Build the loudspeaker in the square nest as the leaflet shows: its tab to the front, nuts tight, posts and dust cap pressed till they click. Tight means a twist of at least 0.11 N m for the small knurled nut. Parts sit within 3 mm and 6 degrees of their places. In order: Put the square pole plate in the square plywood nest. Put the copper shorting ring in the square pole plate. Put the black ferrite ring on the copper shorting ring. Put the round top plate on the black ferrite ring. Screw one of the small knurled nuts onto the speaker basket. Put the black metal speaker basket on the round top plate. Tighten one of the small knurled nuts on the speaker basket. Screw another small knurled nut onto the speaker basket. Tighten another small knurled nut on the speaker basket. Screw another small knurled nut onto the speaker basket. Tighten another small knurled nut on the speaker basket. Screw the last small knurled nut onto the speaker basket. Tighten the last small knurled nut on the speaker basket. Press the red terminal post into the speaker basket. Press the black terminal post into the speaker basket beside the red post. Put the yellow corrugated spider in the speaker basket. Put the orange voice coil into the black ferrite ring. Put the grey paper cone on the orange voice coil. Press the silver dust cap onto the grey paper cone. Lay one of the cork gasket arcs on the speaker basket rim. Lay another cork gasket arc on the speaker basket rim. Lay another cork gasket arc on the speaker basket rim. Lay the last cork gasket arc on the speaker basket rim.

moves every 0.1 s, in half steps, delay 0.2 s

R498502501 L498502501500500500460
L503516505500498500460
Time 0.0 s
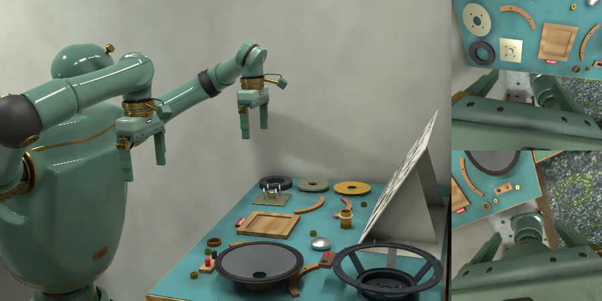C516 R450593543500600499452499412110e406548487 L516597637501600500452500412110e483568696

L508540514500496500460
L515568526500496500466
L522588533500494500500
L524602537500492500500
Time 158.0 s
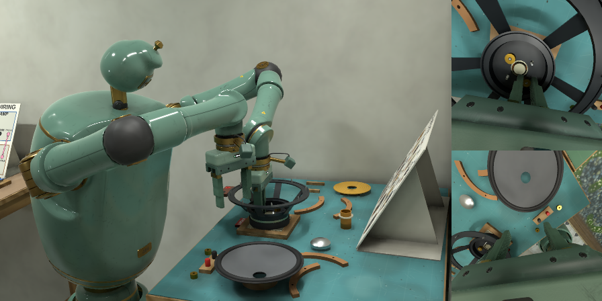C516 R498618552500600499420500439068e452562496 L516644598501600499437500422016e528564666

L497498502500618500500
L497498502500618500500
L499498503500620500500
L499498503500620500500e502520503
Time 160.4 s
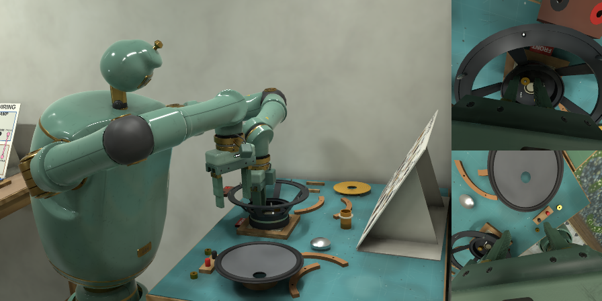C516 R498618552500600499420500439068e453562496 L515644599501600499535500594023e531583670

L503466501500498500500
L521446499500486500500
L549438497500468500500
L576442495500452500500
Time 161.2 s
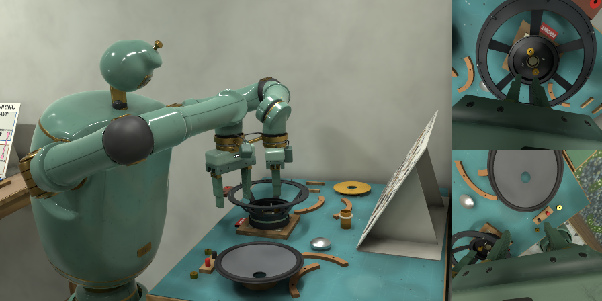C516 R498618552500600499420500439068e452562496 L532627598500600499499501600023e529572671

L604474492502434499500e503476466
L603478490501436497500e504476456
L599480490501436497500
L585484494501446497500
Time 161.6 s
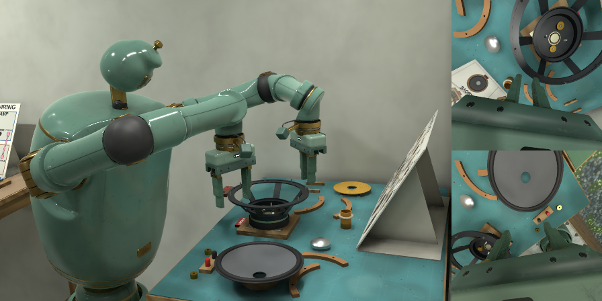C516 R498618552500600499420500439068e453562496 L557620596500600499449500586023e530568664

L565490496501458497500
L540496497501474497500
L517500497
hold
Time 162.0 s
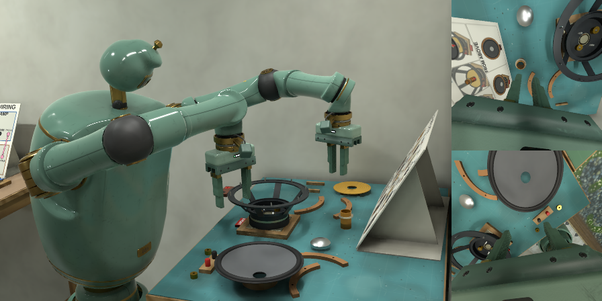C516 R498618552500600499420500439068e452562496 L571616595500600500424500566023e530566655

hold
hold
L498500501
L498500501 B500501501
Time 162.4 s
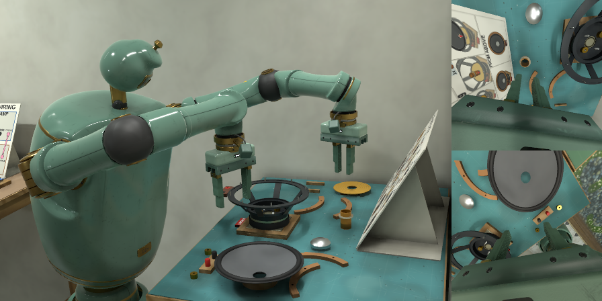C516 R498618552500600499420500439068e452562496 L571617594501600500424501565023e531566655

B496505511
B491512527
B486517541
B486518544
B489513533
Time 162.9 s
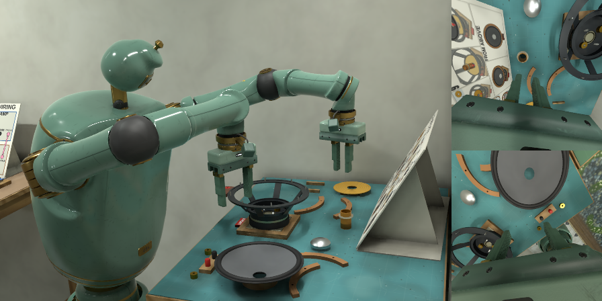C516 R500618560500600500424500435068e459562506 L571616607501600500421500561023e526566669

L498500492500500500500 B495507516
hold
L500502496
hold
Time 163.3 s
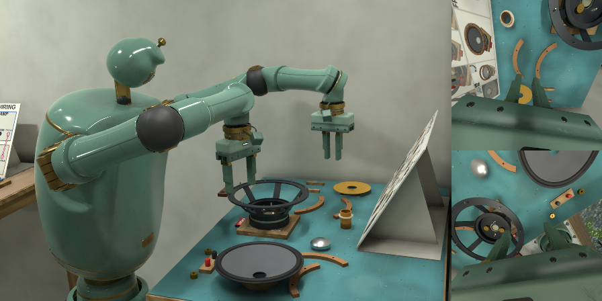C516 R503618575500600499429500430068e465562514 L570616626501600499416501555023e522566681

hold
L498500501
hold
hold
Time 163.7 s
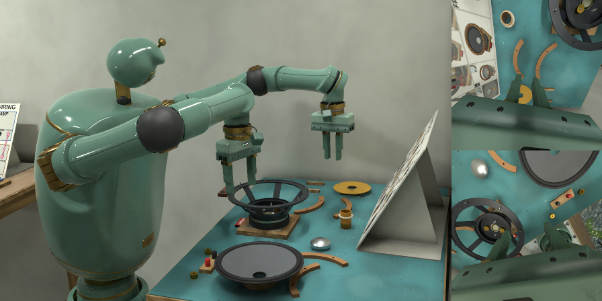C516 R503618575500600499429500430068e465562514 L570617626501600500416501555023e522566681

hold
hold
Re492474507 Le500500500
Re485452514
Re481442518
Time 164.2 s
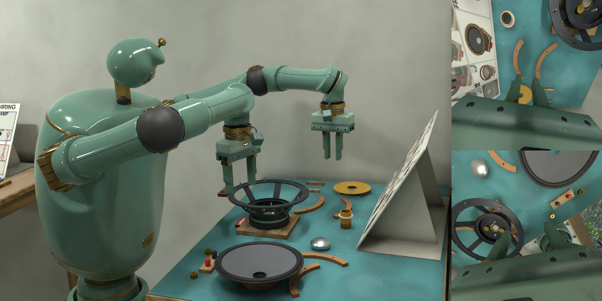C516 R503618574500600499429500430068e464560514 L570617626501600500416501555023e522566681

Re481444523
Re483452522
hold
hold
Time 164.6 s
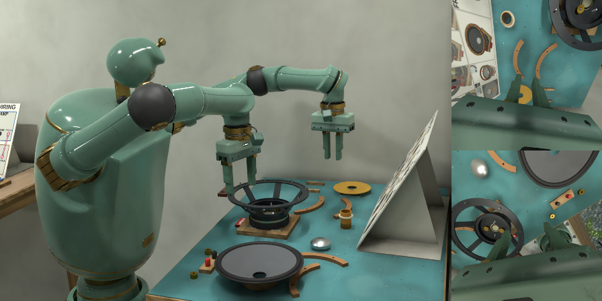C516 R503618574500600499429499430068e461548518 L570616626501600500416501555023e522566681

hold
R484514496500502500462
R465528488500504500500
R449546481500508500500
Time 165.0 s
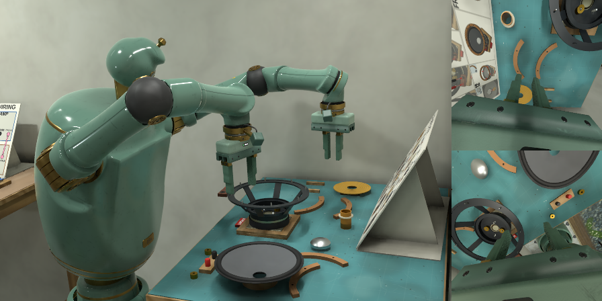C516 R501619574500600499428499430036e460548518 L570617626501600500416501555023e522566681

R443560478500508500500
R441572479500508500500
R447578480500508500500
R449578481500508500500
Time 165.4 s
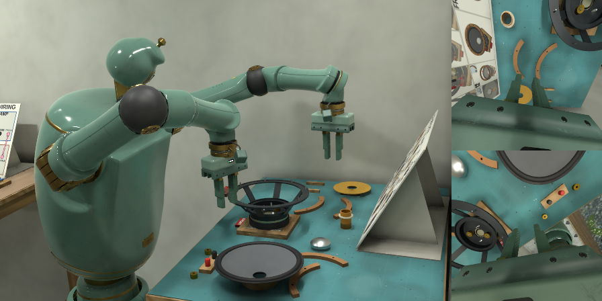C516 R491630570500600499425500434030e458552510 L570616626501600500416501555023e522566681

R453572484500506500500
R464556486500504500500
R476540491
R486522496500502500500
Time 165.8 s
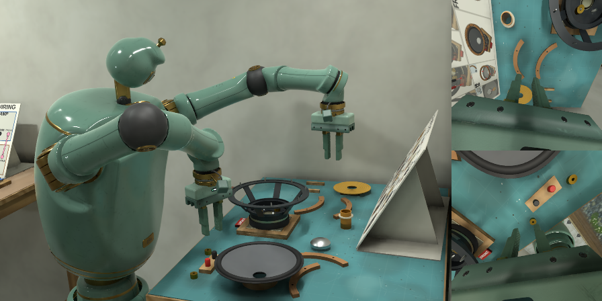C516 R481646567500600500422500438030e458559506 L570616626501600500416501555023e522566681

hold
hold
R500500500
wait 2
R498516497
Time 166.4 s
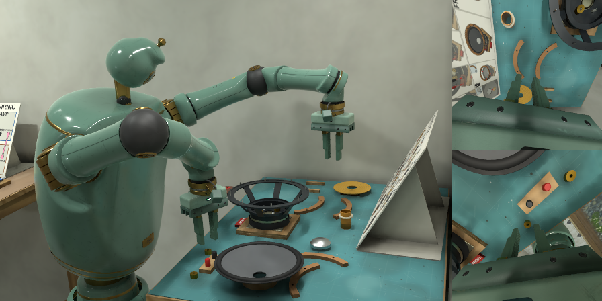C516 R480647566500600500421500438030e458561505 L570616626501600500416501555023e522566681

R500532496
R500536496
R499532498
R497522499
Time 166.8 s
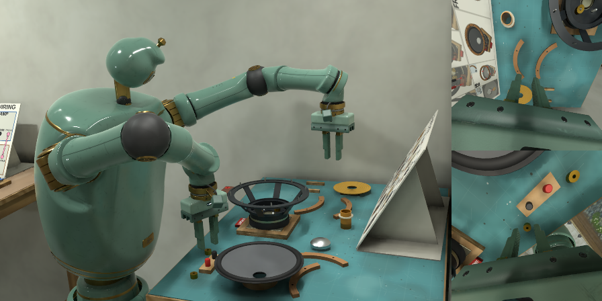C516 R480653565500600500421500438030e460564505 L570617626501600500416501555023e522566681

R498512501
R498506501
hold
hold
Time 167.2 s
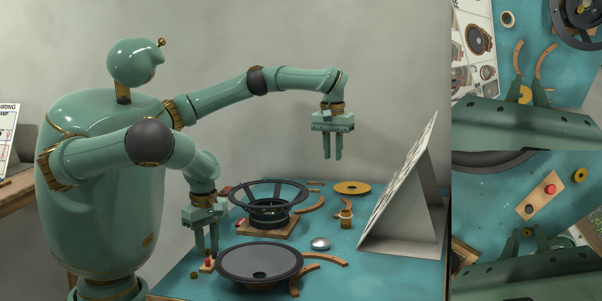C516 R480655565500600500422500438030e461566505 L570616626501600500416501555023e522566681

R500502500500500500470
hold
hold
hold
hold
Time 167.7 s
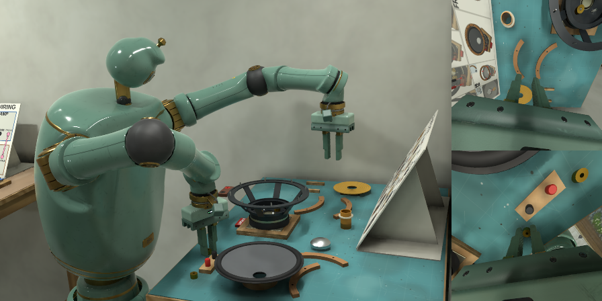C516 R480655565500600500422500438015e461566505 L570616626501600500416501555023e522566681

hold
R498476501
R498448501
R502420503500498500500e474446499 Le500498500
R511408510e474440506
R534410526501494502500
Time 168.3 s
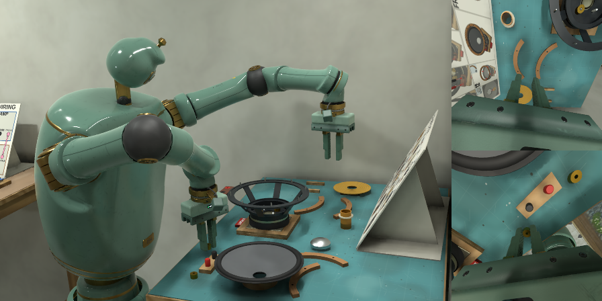C516 R480648566500600500422500438015e457560505 L570616626501600500416501555023e522566681

R557426541501488502500
R573436549500486500500
R579444555499486498500
R583464558499484498500
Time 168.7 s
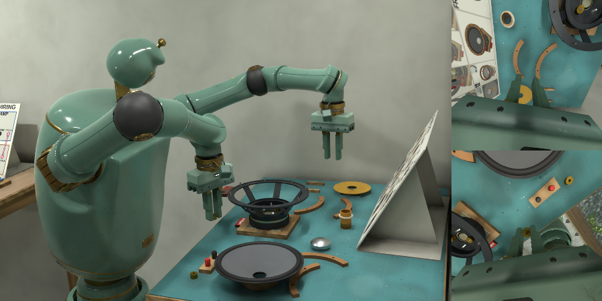C516 R489630571500600500425500433015e458551512 L570616626501600500416501555023e522566681

R587488560499484498500
R588512559501484497500
R585532557501484497500
R572554548501486497500
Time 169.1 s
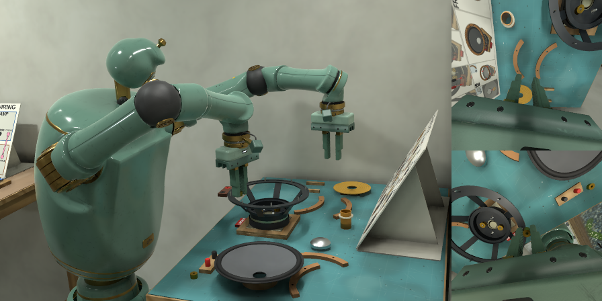C516 R507624583500600499433499426015e468552529 L570616626501600500416501555023e522566681

R560570539501490497500
R544566527501492497500
R529550518
R514528508
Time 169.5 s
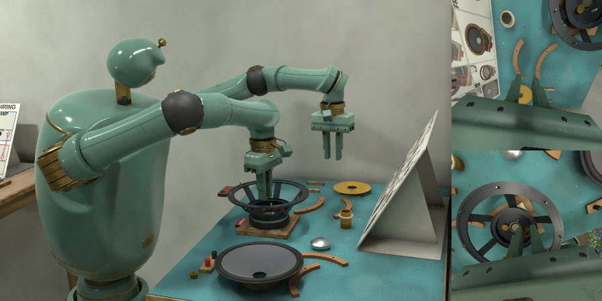C516 R521635593500600499440499420015e476563541 L570617626501600500416501555023e522566681

hold
hold
hold
hold
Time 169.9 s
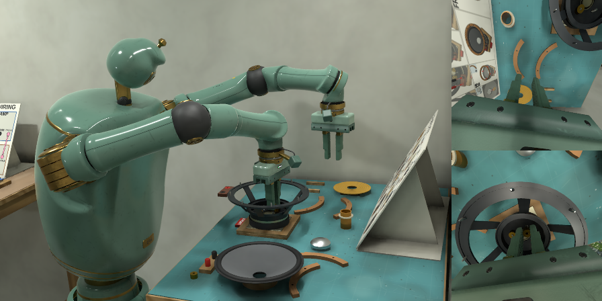C516 R524640594501600499441500419015e477566543 L570616626501600500416501555023e522566681

R498510501500498500500
R498518501
R498520501
R498516501
hold
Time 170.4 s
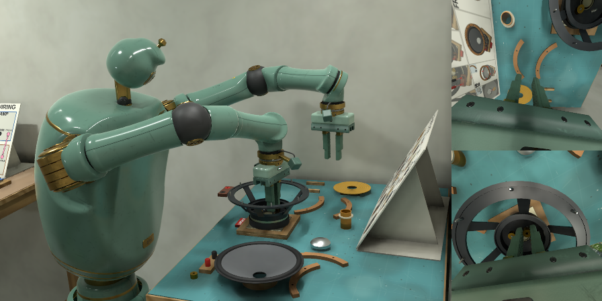C516 R524642594501600499442500419015e478567543 L570617626501600500416501555023e522566681

hold
hold
R499506498
R499512498
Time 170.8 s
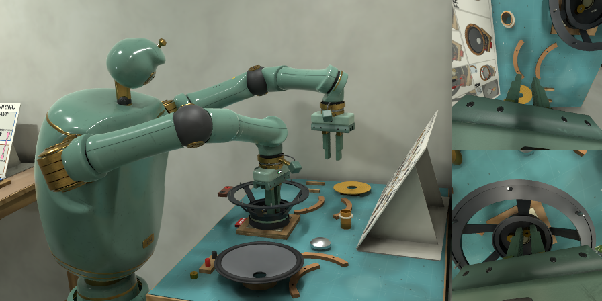C516 R524643594501600499442500419015e478568543 L570616626501600500416501555023e522566681

hold
R500504500500508500500
R498504501500546500500
R498504501500586500500
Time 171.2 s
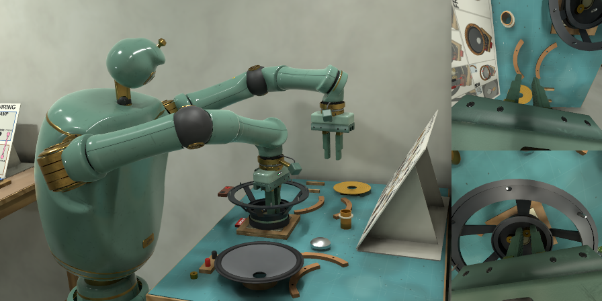C516 R524644594500600499440500420016e478568543 L570616626501600500416501555023e522566681

R498504501500608500500
R498504501500610500500
R497504502500612500500
R498504504500614500500
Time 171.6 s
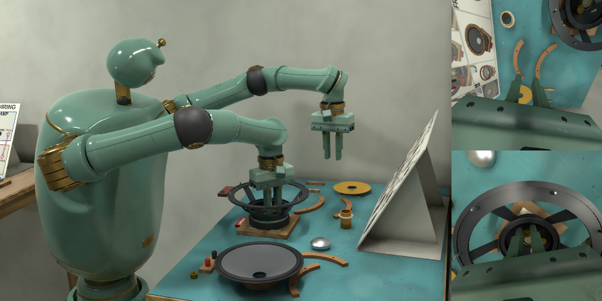C516 R523644594500600499401500486016e478568543 L570616626501600500416501555023e522566681

R498504504502614499500
R500504504502614499500
R500504504502612499500
R500504504500614500500
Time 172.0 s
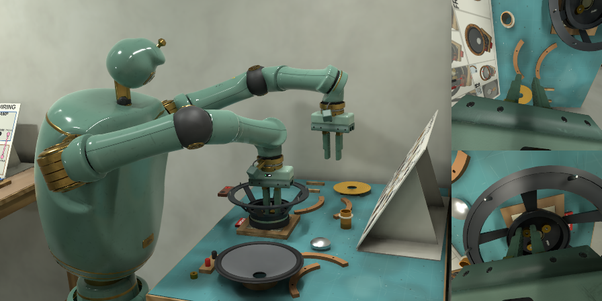C516 R523644594500600499416501555015e478568543 L570616626501600500416501555023e522566681

R501504506500614500500
R503504505502614499500
R503504505502612499500
R505504504502612499500
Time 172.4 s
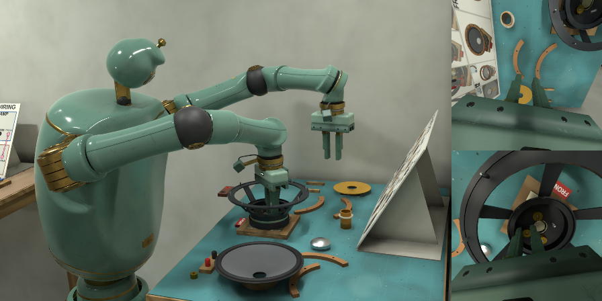C516 R523644595500600499483501599015e478569543 L570616626501600500416501555023e522566681

R505504504499614498500e501498509
R505504504499614498500
R506504503501612497500
R505504501502612499500
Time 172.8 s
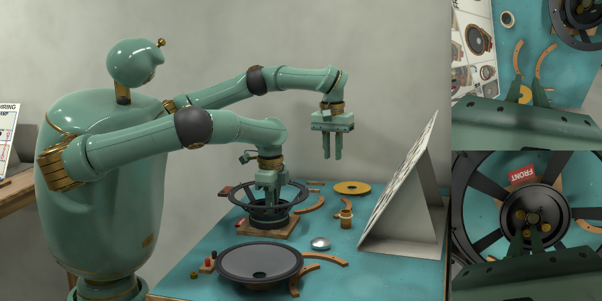C516 R523644595500600498560501580015e478568544 L570616626501600500416501555023e522566681

R505504501502612499500
R504504500501612497500
R504504500501612497500
R504504500500614500500
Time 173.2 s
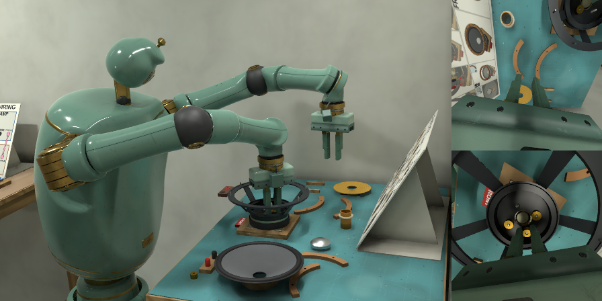C516 R523644595500600499599500511015e478568544 L570616626501600500416501555023e522566681

R503504498500614500500
R503502498502606499500
R503502498502566499500
R503502498500526500500
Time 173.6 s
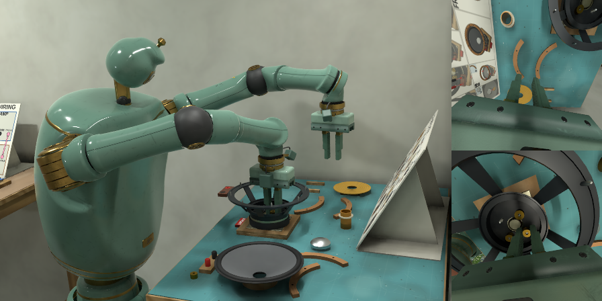C516 R524644595500600499573500432015e478569544 L570616626501600500416501555023e522566681

R502502499499506498500
hold
hold
R502502499500500500515
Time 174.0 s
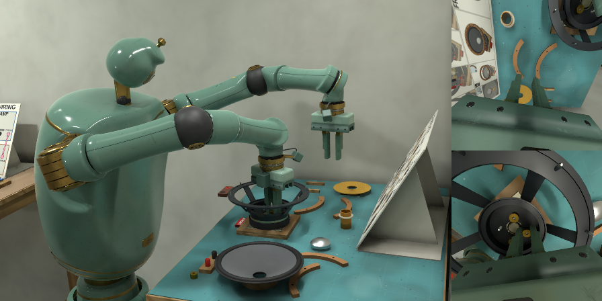C516 R524644595500600499569499428015e478569544 L570616626501600500416501555023e522566681

R502502499500500500503
hold
R499490498500494500500
R499476498500482500500
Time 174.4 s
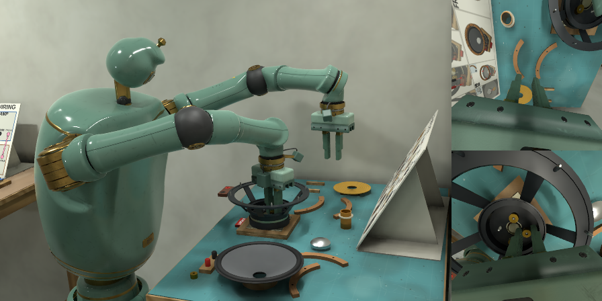C516 R524644595500600499570500428019e478569544 L570617626501600500416501555023e522566681

R499478498499444498500
R499488498499404498500
R498496501500384500500
R499500503500380500500
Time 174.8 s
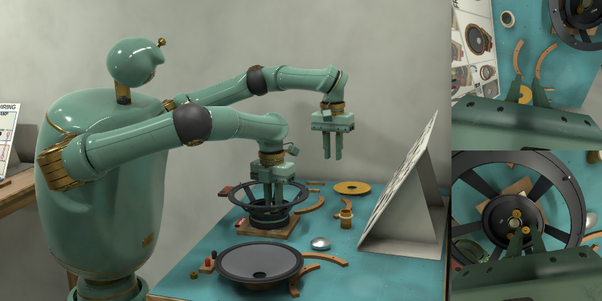C516 R524641595500600499595500470018e477566543 L570616626501600500416501555023e522566681

R499502503500382500500
R498502501500380500500
R498502501500380500500
R498502501499380498500
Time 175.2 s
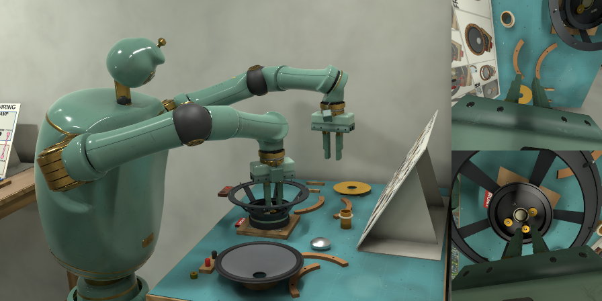C516 R524640595500600499585501553018e478567544 L570616626501600500416501555023e522566681

R497500502499380498500
R496500500500380500500
R497502499500380500500
R497502499500382500505
